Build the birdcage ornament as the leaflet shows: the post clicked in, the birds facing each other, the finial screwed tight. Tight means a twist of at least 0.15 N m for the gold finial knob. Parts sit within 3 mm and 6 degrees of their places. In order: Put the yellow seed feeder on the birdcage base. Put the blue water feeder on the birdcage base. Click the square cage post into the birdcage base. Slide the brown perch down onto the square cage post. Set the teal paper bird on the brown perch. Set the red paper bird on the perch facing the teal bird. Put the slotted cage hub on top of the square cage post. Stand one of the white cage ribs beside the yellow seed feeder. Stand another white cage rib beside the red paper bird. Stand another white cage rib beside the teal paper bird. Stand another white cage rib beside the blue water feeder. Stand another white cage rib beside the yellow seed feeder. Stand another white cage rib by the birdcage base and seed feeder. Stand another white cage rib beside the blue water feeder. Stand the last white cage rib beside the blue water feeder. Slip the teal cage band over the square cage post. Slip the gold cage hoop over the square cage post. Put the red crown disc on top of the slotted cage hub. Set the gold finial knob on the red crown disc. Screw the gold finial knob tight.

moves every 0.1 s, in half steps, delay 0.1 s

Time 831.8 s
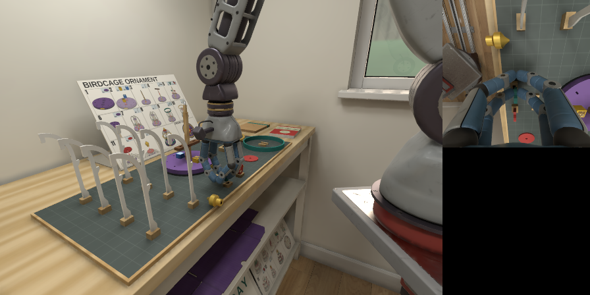C519 R500562387499600498416500554000t519494646i518507645m482508647r482489647e541418362

R445424548
R431432560
R422450570500502500500
R413472576i500497500
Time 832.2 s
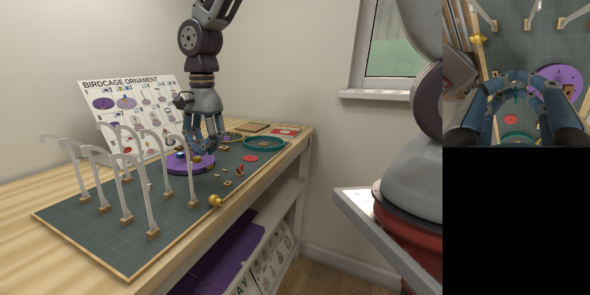C519 R488548398499600499416500555000t519494646i518507645m482508647r482489647e545416361

R411490577501502498500i500497500
R423506566i500497499
R442512551502502501500
R466512529t500503500
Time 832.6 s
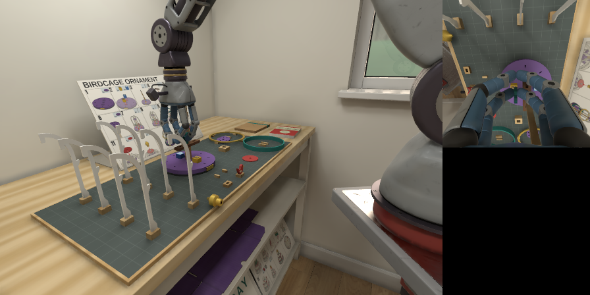C519 R472546412500600498417501556000t519494646i518507646m482508647r482489647e534424369

R483512514i500497499
R494508505t500503499
hold
hold
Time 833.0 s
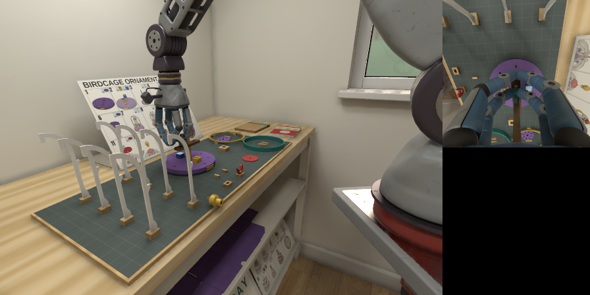C519 R468548415499600499417500556000t519494646i518507646m482508647r482489647e531428372

hold
R501500498500498500500
R499500497501496498500
R499502497501496496500
R498506499
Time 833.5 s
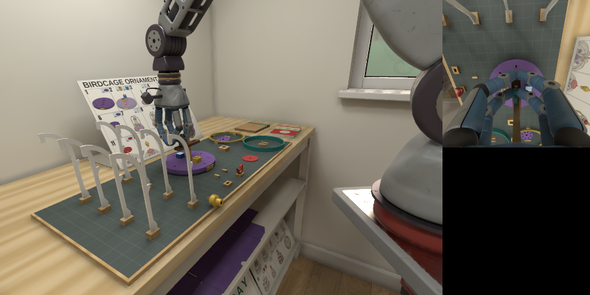C519 R468548415500600500416500555000t519494646i518507646m482508647r482489647e531428372

R500508500
R500508500
R500508500
R500510500
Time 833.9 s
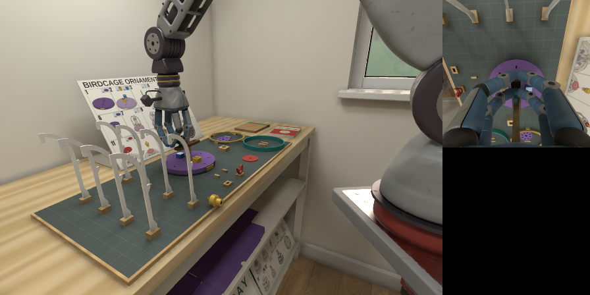C519 R468550415501600500416501554000t519494646i518507646m482508647r482489647e530429372

R501510498
hold
hold
hold
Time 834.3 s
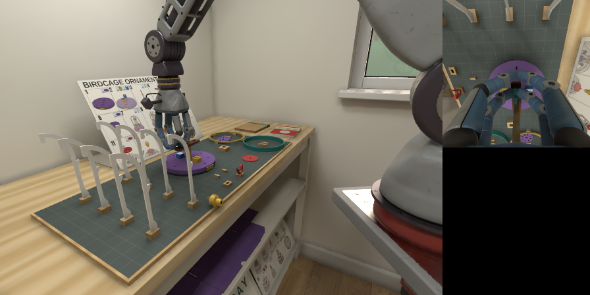C519 R468551415501600500416501554000t519494646i518507646m482508647r482489647e529429373

Rt500502499i500497499m500495498r500505498
Rt500497500i500501500m500500499r500501499
Rt500492500i500506500m500506499r500497499
Rt500490501i500508501m500508500r500495500
Rm500508500r500495500
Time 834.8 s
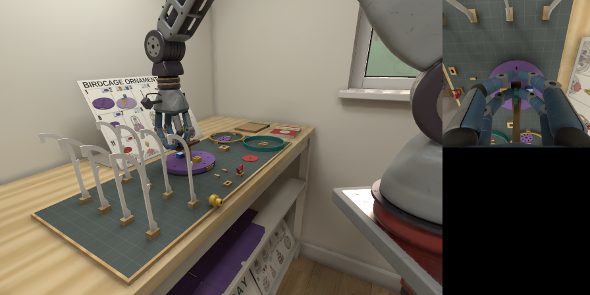C519 R468551415501600500416501554005t519489646i518510646m482510646r482488646e529429373

Rm500505500
Rt500499500i500502500m500502500
hold
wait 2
R498490499
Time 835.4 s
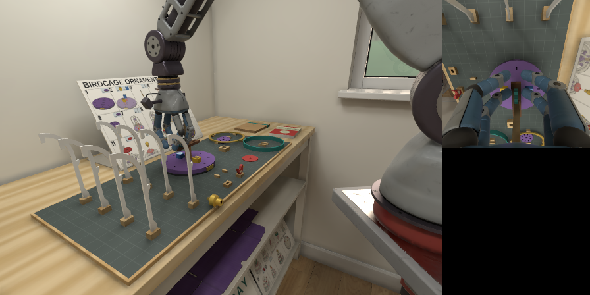C519 R468551415501600500416501554016t519484647i518516647m482517646r482484646e529429373

R499478497
R502458492
R511446485502500501500
R528446471503502499500
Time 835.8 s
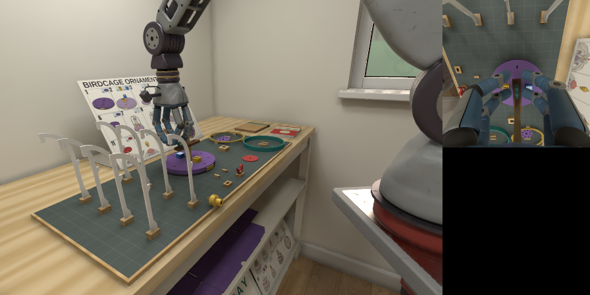C519 R468545414501600500416501554016t519484647i518516647m482517646r482484646e531427371

R548456461
R571474447
R586490439502500501500
R593506439503502499500
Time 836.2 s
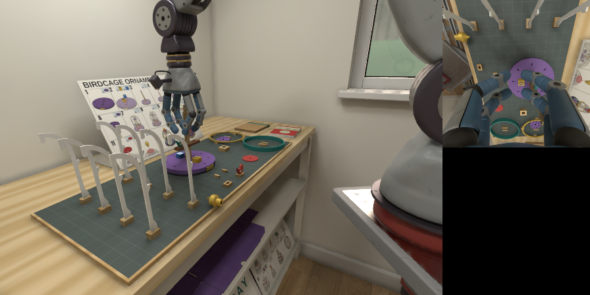C519 R480538404501600501416500555016t519484647i518516647m482517646r482484646e541419363

R591516449
R588534467
R584550486501500498500
R575560502
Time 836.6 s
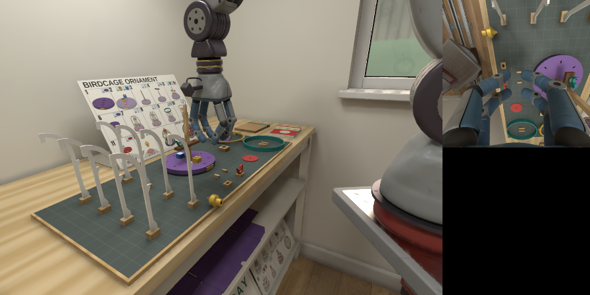C519 R498542396501600503417500556016t519484647i518516647m482517646r482484646e552412356

R563560512501502498500
R546546512
R531530508
R516514503
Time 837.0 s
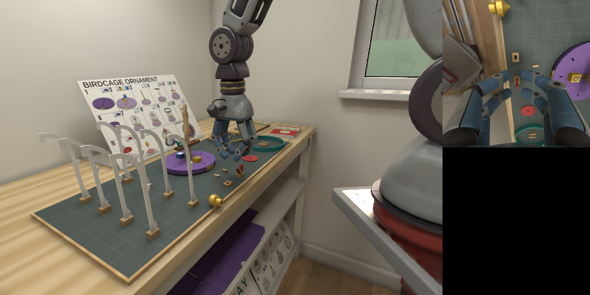C519 R510553398502600503417500556016t519484647i518516647m482517646r482484646e552413361

hold
hold
hold
R497508503502498501500
R498518508503496499500
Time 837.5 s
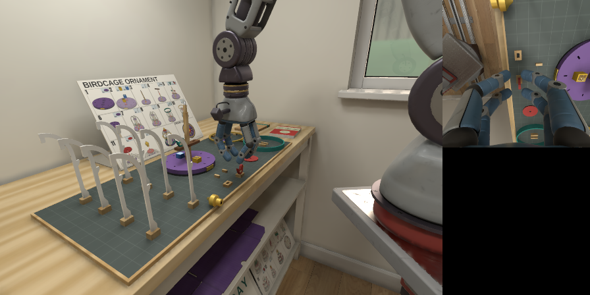C519 R511555398502600503417500556016t519484647i518516647m482517646r482484646e551414362

R497532510503496499500
R497542510502496501500
R498546506
R499540504500498500500
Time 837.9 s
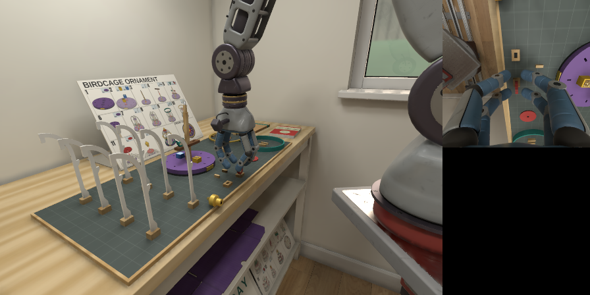C519 R511562400502600505416500554016t519484647i518516647m482517646r482484646e547416365

R499526502
R500516500
hold
hold
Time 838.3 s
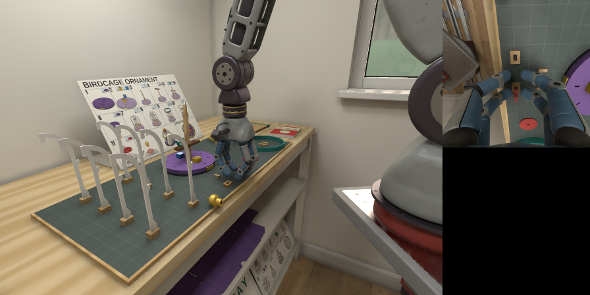C519 R511567400503600505415500553016t519484647i518516647m482517646r482484646e543420369

hold
Rt500504500i500496500m500497500r500503500
Rt500505500i500495500m500495500r500504500
Rt500505500i500495500r500504500
Rt500505500i500495500m500495500r500505500
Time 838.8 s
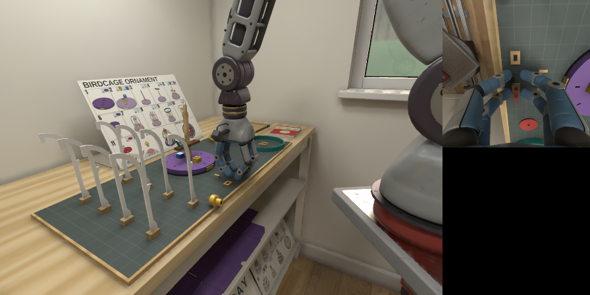C519 R511567400502600505415500553010t519487647i518513647m482514646r482485646e543420369

Rt500505500i500495500m500495500r500505500
Rt500505500i500495500m500495500r500505500
Rt500505500i500495500m500495500r500505500
Rt500504498i500494497m500494497r500506497
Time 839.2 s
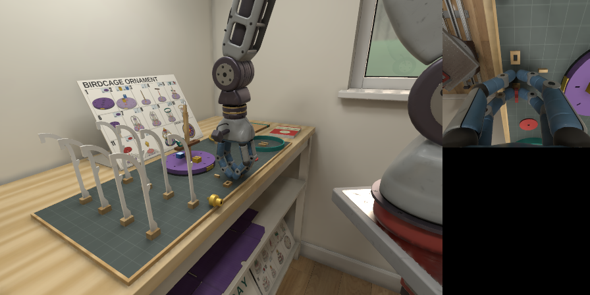C519 R511567400502600505415500553000t519493647i518508647m482510647r482490647e543420369

Rt500513492i500480488m500480489r500520489
Rt500507495i500488493m500488493r500513493
Rt500501499i500497498m500496498r500504498
Ri500498499
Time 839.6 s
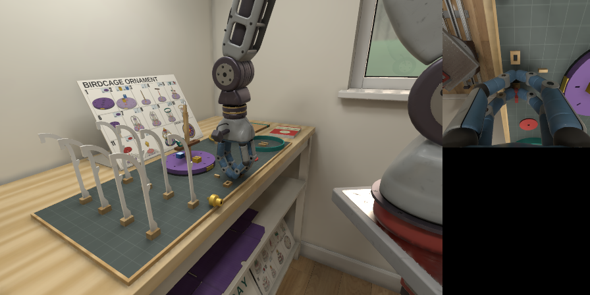C519 R511567400502600505415500553000t519495646i518505646m482508646r482491646e543420369

hold
hold
hold
R500494500500502500500
R500486500500506500500
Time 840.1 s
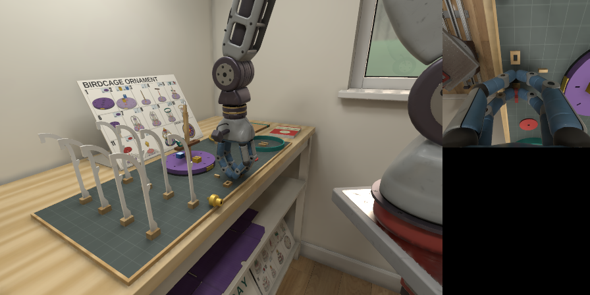C519 R511567400502600505415500553000t519494646i518506646m482509646r482490646e543420369

R499468502500522500500
R499452502501544498500
R499436502501570498500
R499430504500592500500
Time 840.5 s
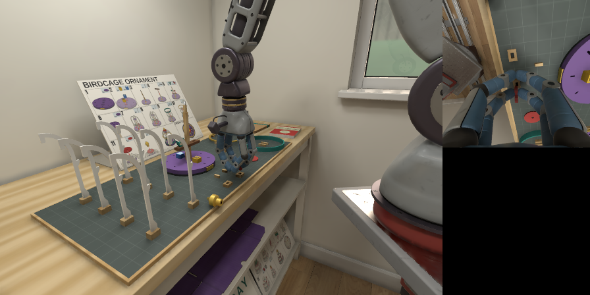C519 R511559400504600504429500571000t519494646i518507646m482509646r482490646e549416364

R496434513500604500500
R489448528498610499500
R481468547499612497500
R476484564499612497500
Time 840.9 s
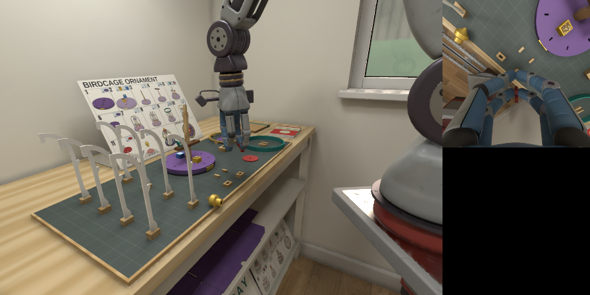C519 R509547404505600500496500600000t519494646i518507646m482509646r482490646e553414363

R473496573501610498500
R474500578500612500500
R472500577500612500500
R468500576501612498500
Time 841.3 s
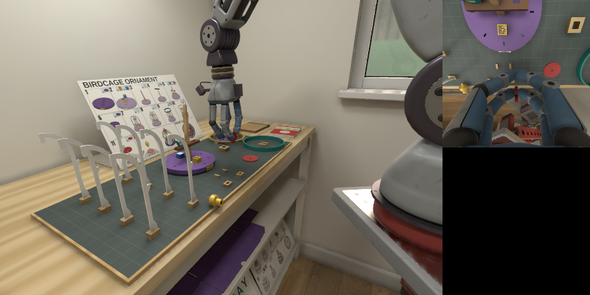C519 R504546419504600495569501573000t519494646i518507646m482509646r482490646e549419373

R460500567501610498500
R451502556500610500500
R441502542500610500500
R434502530500606500500
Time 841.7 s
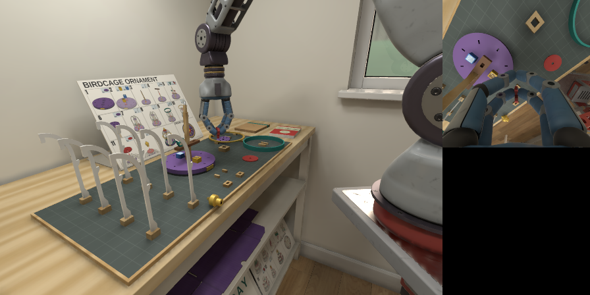C519 R496546431501600492599500512000t519494646i518507646m482509646r482490646e545424380

R442506519500588500500
R456510513500566500500
R473514506500538500500
R487512502500518500500
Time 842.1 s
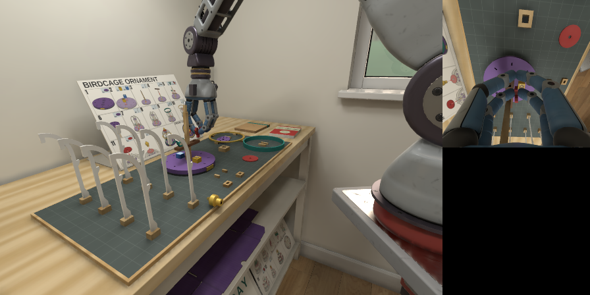C519 R485547436497600493587500451000t519494646i518507646m482509646r482490646e539429384

hold
hold
R500500500
hold
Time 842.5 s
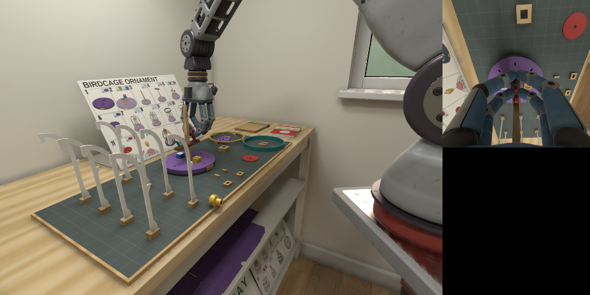C519 R483549436496600493583499444000t519494646i518507646m482509646r482490646e538430384

hold
R499500502500498500500
R499500504500496500500
R499504504
R499508502
